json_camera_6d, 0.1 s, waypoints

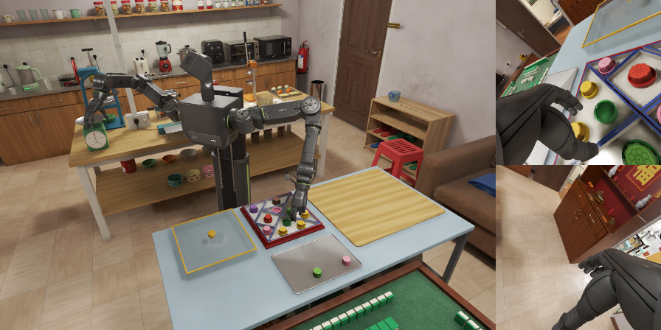R -723 -206 1472, 4 86 51, -44 47 -76, 81, tips 13 -10 103, 18 89 104, 3 90 105, -11 90 102, -24 88 86. L 210 220 1336, 4 86 51, 37 -49 79, 52, tips 13 -7 104, 20 -72 106, 5 -72 106, -8 -34 55, -18 -32 48. Base. Camera 934, -4 -86 -50
{"right": {"position": [-0.723, -0.206, 1.472], "rotation": [0.895, 0.191, -0.403, -0.444, 0.470, -0.763], "gripper": 0.081, "thumb": [0.013, -0.010, 0.103], "index": [0.018, 0.089, 0.104], "middle": [0.003, 0.090, 0.105], "ring": [-0.011, 0.090, 0.102], "little": [-0.024, 0.088, 0.086]}, "left": {"position": [0.210, 0.220, 1.336], "rotation": [-0.927, -0.158, 0.341, 0.374, -0.485, 0.790], "gripper": 0.052, "thumb": [0.013, -0.007, 0.104], "index": [0.020, -0.072, 0.106], "middle": [0.005, -0.072, 0.106], "ring": [-0.008, -0.034, 0.055], "little": [-0.018, -0.032, 0.048]}, "base": [0.000, 0.000, 0.000]}

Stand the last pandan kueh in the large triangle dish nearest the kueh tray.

{"right": {"position": [-0.723, -0.207, 1.472], "rotation": [0.895, 0.191, -0.403, -0.444, 0.470, -0.763], "gripper": 0.081, "thumb": [0.013, -0.010, 0.103], "index": [0.018, 0.089, 0.104], "middle": [0.003, 0.090, 0.105], "ring": [-0.011, 0.090, 0.102], "little": [-0.024, 0.088, 0.086]}, "left": {"position": [0.222, 0.244, 1.296], "rotation": [-0.959, -0.106, 0.261, 0.279, -0.498, 0.821], "gripper": 0.053, "thumb": [0.012, -0.006, 0.104], "index": [0.020, -0.072, 0.106], "middle": [0.005, -0.072, 0.106], "ring": [-0.008, -0.034, 0.055], "little": [-0.017, -0.032, 0.049]}, "base": [0.000, 0.000, 0.000]}
